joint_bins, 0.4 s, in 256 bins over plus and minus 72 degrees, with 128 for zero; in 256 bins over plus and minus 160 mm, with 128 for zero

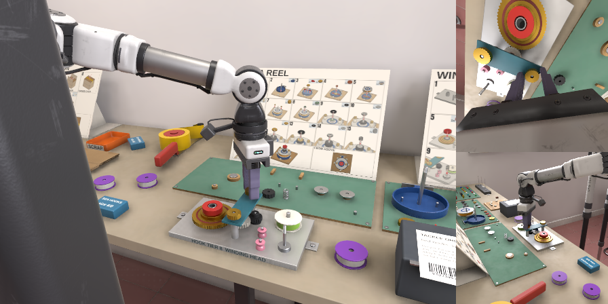R joints -35 100 104 115 87 74 166, 653 -151 68, 0 1 -100, 90 44 0, 33. Torso joints 647. Base. Camera 44 -266 411, 89 24 -38, 24 -97 -5

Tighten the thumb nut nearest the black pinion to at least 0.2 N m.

128 129 129 128 127 126 73 76 128 128 128 128
